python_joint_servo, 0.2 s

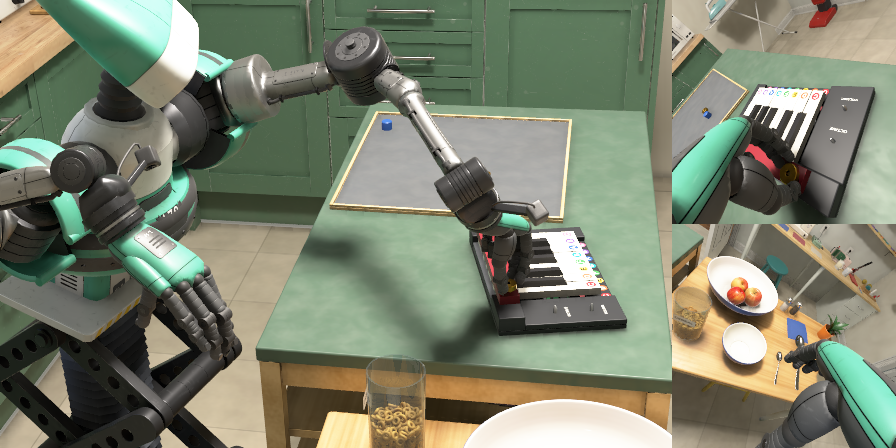R joints 62 112 -21 132 -79 70 -147, 403 -332 218, 1 0 -100, 100 1 1, 96, tips 15 -12 123, 21 106 124, 4 106 125, -13 107 122, -28 104 102. L joints 122 15 -121 68 88 -97 128, 629 165 68, 2 0 -100, -16 -99 0, 22, tips 15 -28 125, 23 -66 126, 6 -65 125, -10 -41 65, -21 -40 59. Torso joints 177. Base. Camera 1086 -1215 915, -42 78 -46, 89 45 -4
right.servo_j([1.073, 1.949, -0.372, 2.304, -1.375, 1.215, -2.558])
right.gripper.move(0.096)
right.move_thumb(0.015, -0.012, 0.123)
right.move_index(0.021, 0.106, 0.124)
right.move_middle(0.004, 0.106, 0.125)
right.move_ring(-0.013, 0.107, 0.122)
right.move_little(-0.028, 0.104, 0.102)
left.servo_j([2.132, 0.258, -2.108, 1.190, 1.539, -1.695, 2.231])
left.gripper.move(0.022)
left.move_thumb(0.015, -0.028, 0.125)
left.move_index(0.023, -0.066, 0.126)
left.move_middle(0.006, -0.065, 0.125)
left.move_ring(-0.010, -0.041, 0.065)
left.move_little(-0.021, -0.040, 0.059)
torso.move(0.177)
base.move(0.000, 0.000, 0.000)

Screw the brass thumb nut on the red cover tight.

right.servo_j([1.074, 1.950, -0.372, 2.305, -1.375, 1.216, -2.558])
left.servo_j([2.101, 0.220, -2.097, 1.106, 1.572, -1.750, 2.281])
left.gripper.move(0.019)
left.move_thumb(0.016, -0.034, 0.123)
left.move_index(0.023, -0.062, 0.125)
left.move_middle(0.006, -0.063, 0.124)
